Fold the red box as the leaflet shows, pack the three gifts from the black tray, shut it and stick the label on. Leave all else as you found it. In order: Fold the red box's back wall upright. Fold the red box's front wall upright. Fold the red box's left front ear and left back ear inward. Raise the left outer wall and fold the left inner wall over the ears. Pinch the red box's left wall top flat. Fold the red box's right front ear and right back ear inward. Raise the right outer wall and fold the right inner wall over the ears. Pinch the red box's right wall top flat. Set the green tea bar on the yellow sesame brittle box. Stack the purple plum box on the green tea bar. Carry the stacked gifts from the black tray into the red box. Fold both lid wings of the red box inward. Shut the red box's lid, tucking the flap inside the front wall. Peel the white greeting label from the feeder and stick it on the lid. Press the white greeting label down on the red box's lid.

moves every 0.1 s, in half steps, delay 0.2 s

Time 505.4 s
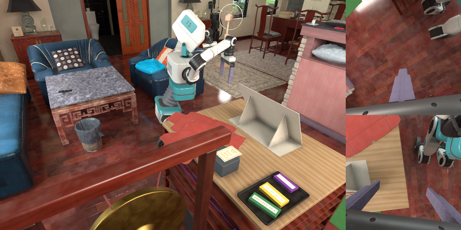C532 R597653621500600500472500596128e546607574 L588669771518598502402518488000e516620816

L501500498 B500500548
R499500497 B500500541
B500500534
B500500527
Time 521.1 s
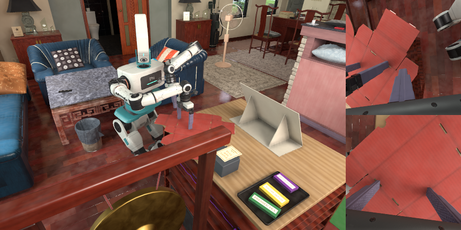C532 R517705549501600501549500413128e446652526 L505694584517594470453534581000e541609658

R463516473
R461516471
R461516471
R461516471
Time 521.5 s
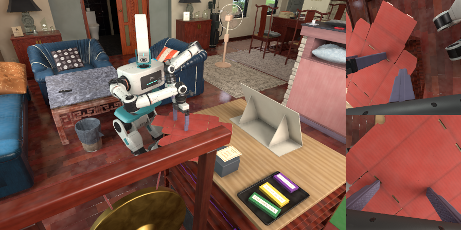C532 R511705545502600501549500413128e439652521 L505694584517594470453534581000e541609658

R464516475
R475516483
R487512491
R490490493499502502500
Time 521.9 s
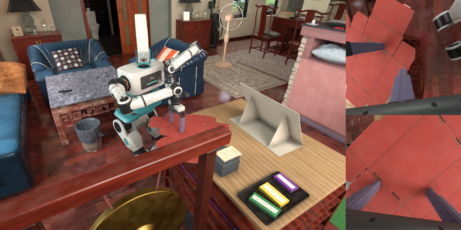C532 R505705541502600501549500413128e433653519 L505694584517594470453534581000e541609658

R488464492503506499460e488476497
R483448493511514491460e460476487
R474452492518522484460e434492479
R460462487527534475460
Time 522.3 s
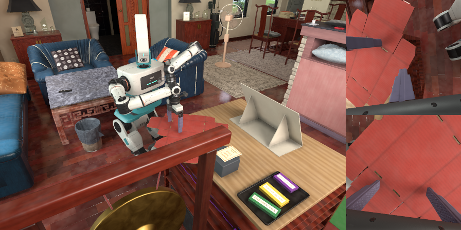C532 R502699539503600503546501411128e428650517 L505694583517594470453534582000e541609658

R451468483534542468476
R446472480539546464500
R444472479542548463500
R444470476542550463500
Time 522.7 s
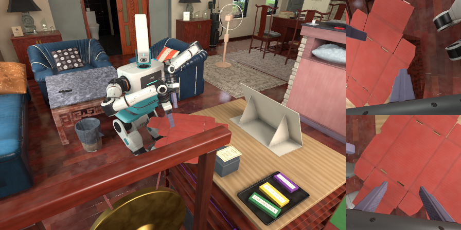C532 R491690536532592523518518403076e400655513 L505694584517594470453534582000e541609658

R443468473542550463500
R443470473542548463500
R444476472544546464494
R449490472545544465500
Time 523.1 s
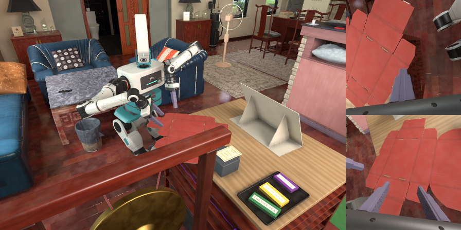C532 R480684531562572531494544410076e363657524 L505694584517594470453534582000e541609658

R455506474550540466500e410472586
R462526474554536467500e441488566
R468542476559534467500e461504546
R473556479559530470500
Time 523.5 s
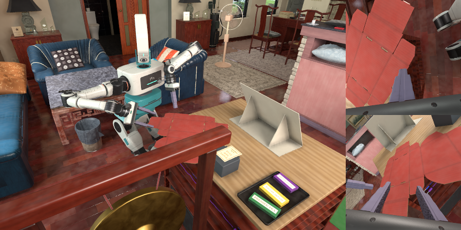C532 R469684525587541527484576437070e343652542 L505694584517594470453534582000e541609658

R481564482558524472500
R496574488559518477500
R507576493554512484500
R508550496533506491500
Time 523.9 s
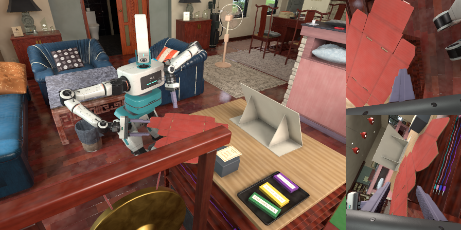C532 R464697521598509518495598480070e343656542 L505694584517594470453534582000e541609658

hold
hold
hold
R530500506500496500482
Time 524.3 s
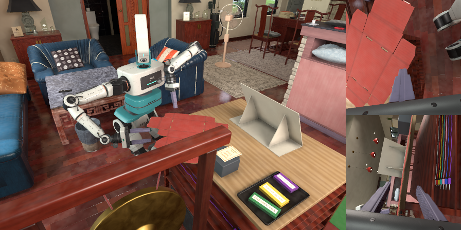C532 R465705520599500515500600500070e347658537 L505694584517594470453534582000e541609658

R561500510500494500464
R574500509500494500500
R570500507500494500460
R565500503499496502473
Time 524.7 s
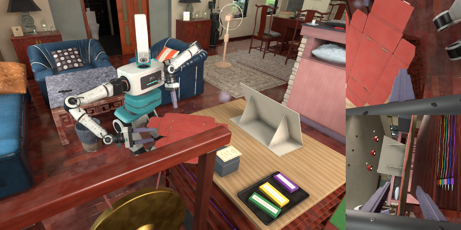C532 R474705522598500519500600500058e354660530 L505694584517594470453534582000e541609658

R562500498
R556500497e546502471
R548500497
R546500497
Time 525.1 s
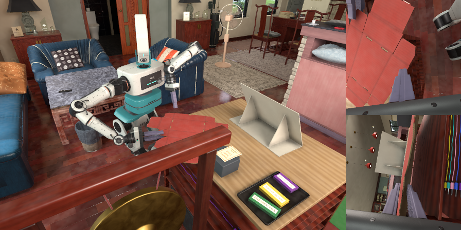C532 R489705522598500521500600500020e365661523 L505694584517594470453534582000e541609658

R541502496
R524500497
hold
hold
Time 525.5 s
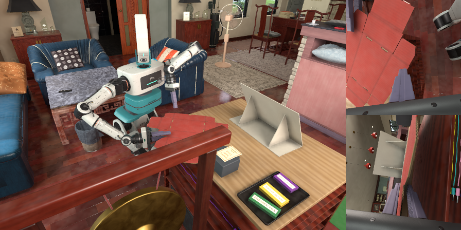C532 R498705521598500521500600500020e372662519 L505694584517594470453534582000e541609658

R500500500501500498480
hold
hold
hold
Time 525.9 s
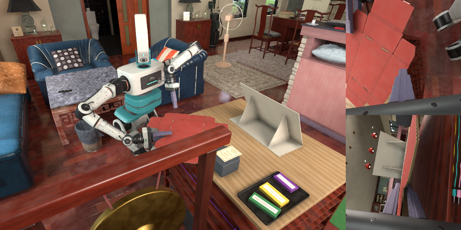C532 R498706521598500521500600500014e372662519 L505694584517594470453534582000e541609658

hold
hold
R499502502496500502500 L497498501
R499496502485502504500 L489490502500494500500
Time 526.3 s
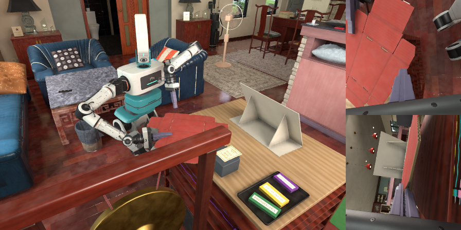C532 R498705521598500521500600500002e372662519 L505694584517594470453534582000e541609658

R499492502469500506500 L478484504500490500500
R499488502462498506500 L467488506500486500500
R499488502462498506500 L457496510500482500500
R500490500462496506500 L449504511500478500500
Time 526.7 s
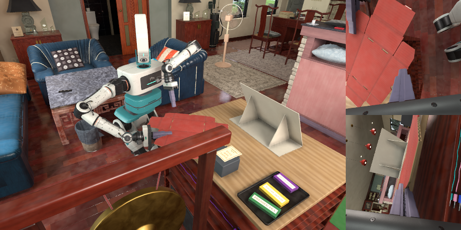C532 R498703521598507520497598482002e369660521 L500691585519594472447534578000e537606655

R501490498462494506500 L446510512500476500500
R501490498462490506500 L467508506500484500500
R501490498463486504500 L489504502
R504490498462486503500
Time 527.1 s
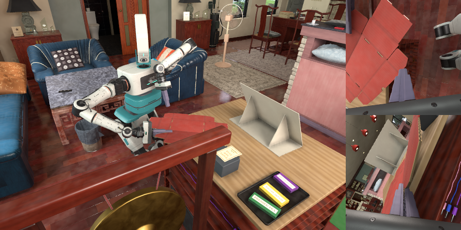C532 R499700521596517521494590456002e367658522 L490693587524594475436534569000e528602648

R506492499463484501500 L500500500
R503492499464484500500
R503494499464484500500
R504494501464484500500
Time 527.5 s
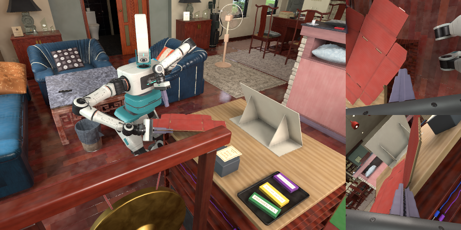C532 R499698521593525527499575434002e369655521 L490693587523594475436534569000e528602648

R505494503463484497500
R507496504463484497500
R507496504465484495500
R508498506463484494500
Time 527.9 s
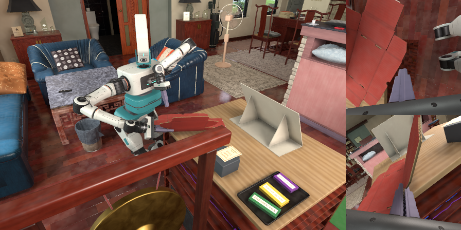C532 R501696522590532531509555417002e371653520 L490693587523594475436534569000e528602648

R510498507464484492500
R511500505464486492500
R512500508465484491500
R515502510466482489500
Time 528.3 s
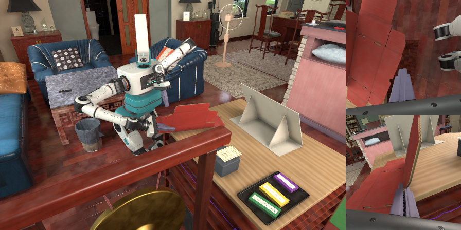C532 R503695523588536533521532408002e373651519 L490693587523594475436534569000e528602648

R520502509469482489500
R528504509475480490500
R536504508481476492500
R542506509489472495500
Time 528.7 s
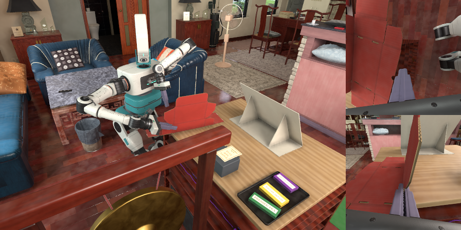C532 R508694526584538539539508408002e379651517 L490693587523594475436534569000e528602648

R549506509495472497500
R551506510497474498500e587500486
R553506512499476497500 L501504498
R551508513499476497500 L503524495498500499500
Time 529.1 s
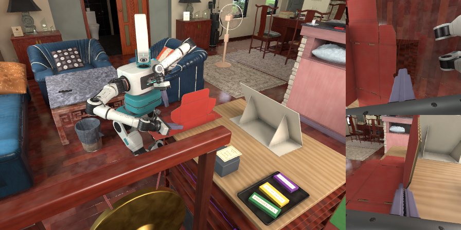C532 R518694527575538555558504418002e396651513 L490693587523594475436534569000e528602648

R549508514499478497500 L507548493e491504477
R530508509501488498500 L508558491498500496500e490508472
R511508505 L510554490496500495500e491512470
L510550490493500496500e489512473
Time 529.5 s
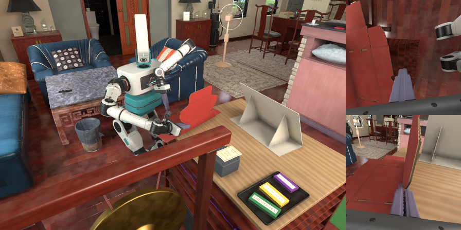C532 R525694529567538564568504426002e412652513 L491703585525593473437537568000e527603644

L511546488492500494500
L512540486491500492500
L512534486490500490500
L508520491
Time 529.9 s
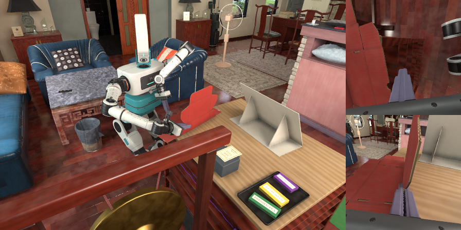C532 R525694529567538564567504426002e412652513 L493712583530590469439543566000e524606637

hold
hold
hold
L511500488497500498500
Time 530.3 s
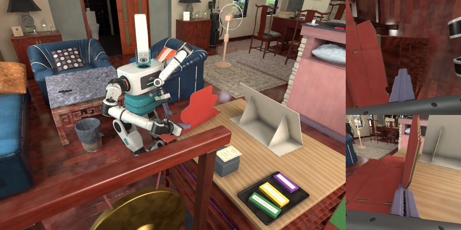C532 R525694529567538564567504426002e412652513 L494714582532589466440546565000e522606635

L520502477
L522504474497500498500
L521498476497502498500
L516480484
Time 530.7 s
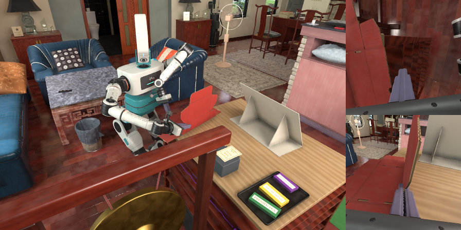C532 R525694529567538564567504426002e412652513 L498714578533587464441549564000e523607635

L508462491
L504454493503500502500e504480527
L507456490507500504500
L513460485509500508500
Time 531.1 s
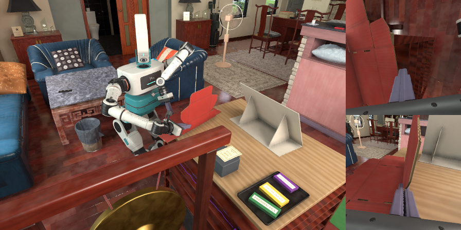C532 R526694529568538563567503426002e412652513 L500706576532588465441547565000e525605639

R501508506 L515464481514498512500
R499508509502498501500 L519470476518498517500
L521474473521500519500
L525480471521500522500
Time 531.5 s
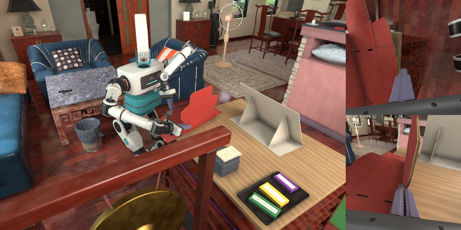C532 R526694527569538561566501425002e412652513 L502700574524594475437535569000e530606643

L528484466521498522500
L534490460519498518500
L530496463518500517500
R497508515 L528500466514500515500
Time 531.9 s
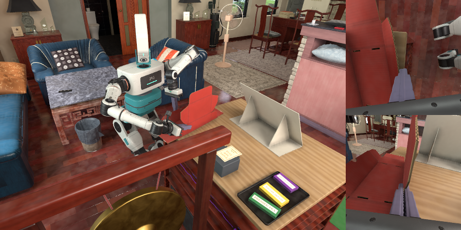C532 R526694528569538561566501425002e411652513 L507695568508599492433511573000e535614639

L530506467510500510500
L531514468
L531522468500498500500
L529534471
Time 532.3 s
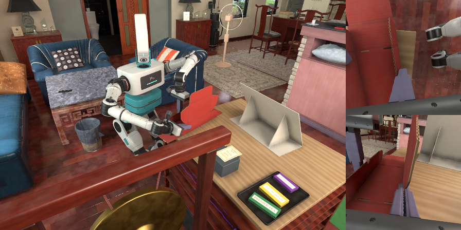C532 R526694528569538562566502425002e412652513 L513696560500600500433500574000e535621633

L524538475
L516530484
L513526487499500497500
hold
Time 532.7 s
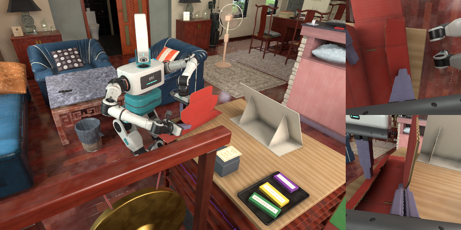C532 R526694528569538561566501425002e412652513 L516699558499600500432499574000e534625630

hold
hold
L498506503
L488488518e501474520
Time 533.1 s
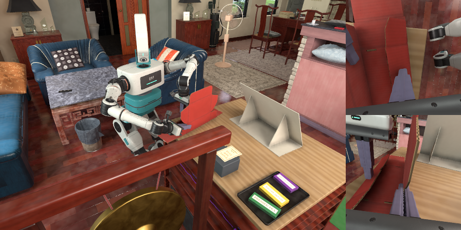C532 R526694528569538561566501425002e412652513 L516699558499600501432499574000e534625630

L479476534
R500508510 L480470547500500500500
R511508505504492501500 L493468553499498502500
R522508500503486499500 L506468559495496504540
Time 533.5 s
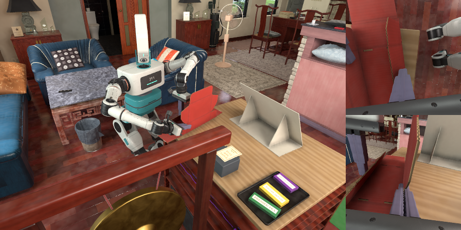C532 R526694528568538562567503426002e412652513 L512694564500600500432500574000e535619636

R529508496500486500500 L525470563488492511540
R528508495500488500500 L543470565480490518540
R518508498 L562472569473484525540
R509508501499498497500 L575472571467480531540e562548675
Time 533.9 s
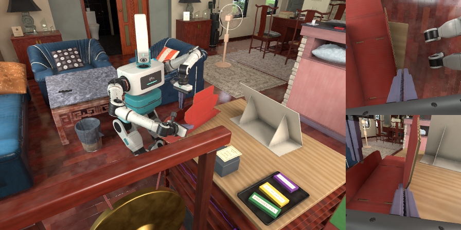C532 R531694528561538570574504433002e425655516 L517687578493599490428502570026e546617656

L579476568463480533540e543566679
L579484561461480532540e520582666
L581502548460480531540e502590644
L578518534460484531524
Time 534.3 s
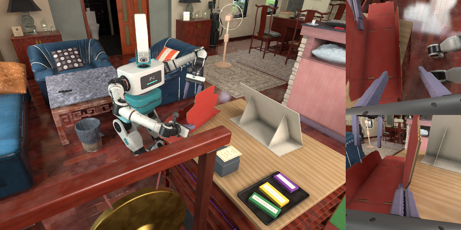C532 R532694527560538570575504433002e427655516 L534681593474588459418502557104e556631695

L574538516459488528500
L570554504459488525500
L569562498457490524500
R502508501 L567560497459490521500
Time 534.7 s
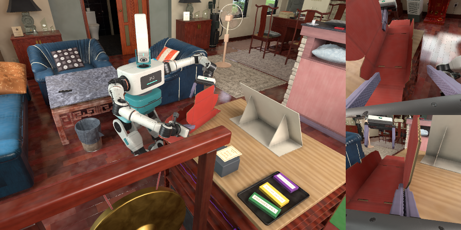C532 R532694527561538570575504433002e427655516 L552690598462559429412500547128e553649715

L544538499475492512500
hold
hold
L500502500
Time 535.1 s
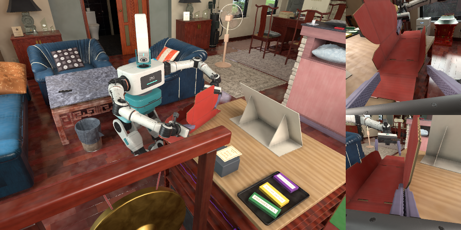C532 R532694527561538570575504433002e426655516 L560697598461543419410500543128e551656718

hold
L498504496
L484516477
L475526462
L495518458
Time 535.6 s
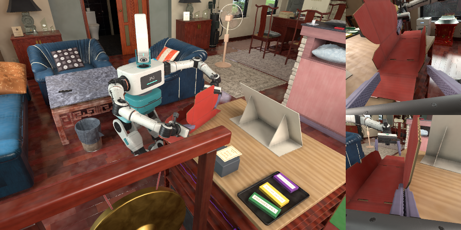C532 R532694527561538570575504433002e426655516 L558698596461544419410500543128e552657717

L523506462
L535502466
Re499506502 L535500466500500500500e516496458
L527500470e514494466
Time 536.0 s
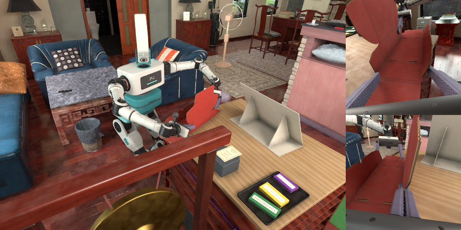C532 R532694527561538570574504433002e426655516 L560701588461544419410500543128e556658709

L519500479500502500500
L506502485500512500500
L491500484500524500500
L481502485500530500500
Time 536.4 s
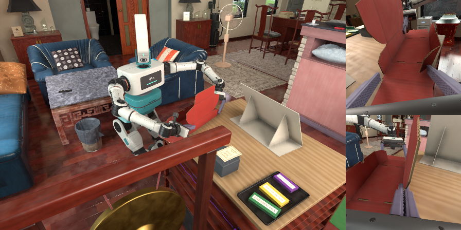C532 R532694527562538569574503433002e426655516 L565700583459544420411500546128e559657701

L478500485500528500472
L476500496500520500500
L475500505500512500460
L474500506500504500460
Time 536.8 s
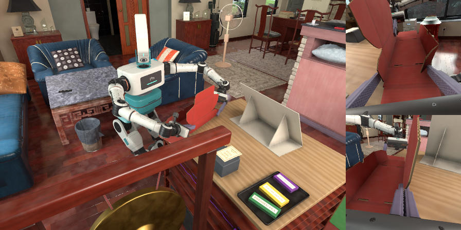C532 R532694527561538570574503433002e426655516 L560700580442544432424500565128e561659690

L476498500500500500490
R501508503 L477498491500500500460
L480498484500500500490
L478498475500500500490
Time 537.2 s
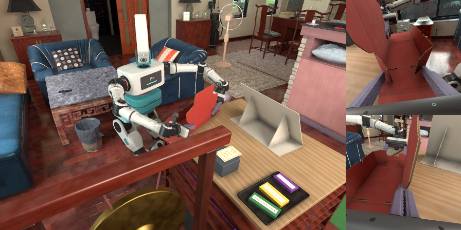C532 R532694527560538570575503434002e427656516 L555700581440544433425500566103e561658691

L476498472
L469498467e503492481
L469500464
L473498462
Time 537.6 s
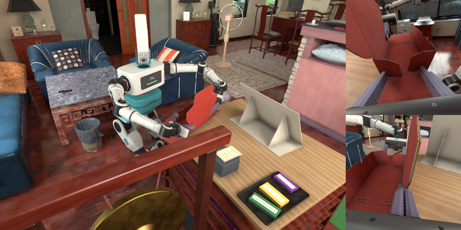C532 R532694527560538570575503434002e427656516 L551700576441544433425500566093e561657689

L479498464
L486500474
L491502484499500502506
hold
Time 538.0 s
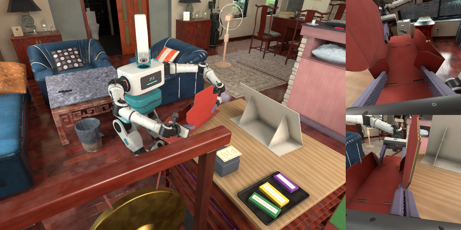C532 R531694527561538570575503434002e426655516 L546699569440544433425500567093e561657684

L499502497500500500500
hold
hold
hold
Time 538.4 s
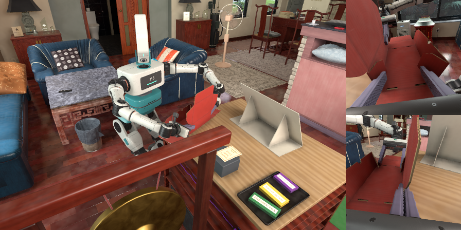C532 R532694527561538570575503434002e426655516 L545699568440544433426500567099e561658683

L503500502500500500490
L512500515500500500490
L526496532500500500490
L544492549500500500490
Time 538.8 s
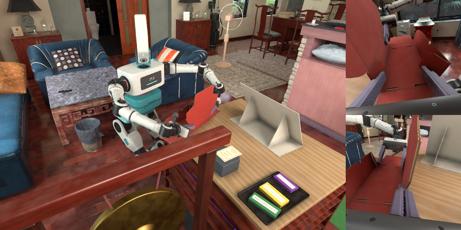C532 R532694527561538570575503434002e427655516 L547699571440544433426500567088e561658684

L556488560501500498460
L560484568505500496460e496484531
L562478569506500495460e496480531
L562476569507500493461e496480524
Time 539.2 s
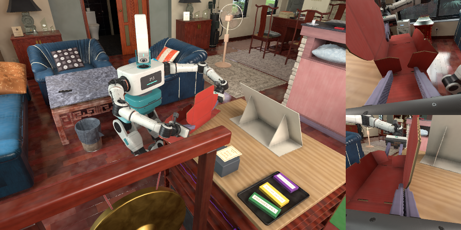C532 R532694527561538570575503433002e426655516 L558696583441546434425500567039e560656692

L562480569510500492500e496478517
Re502502501 L562488569514500490500
L562498566516500487500
R501506503505500496500 L552514555517500485500
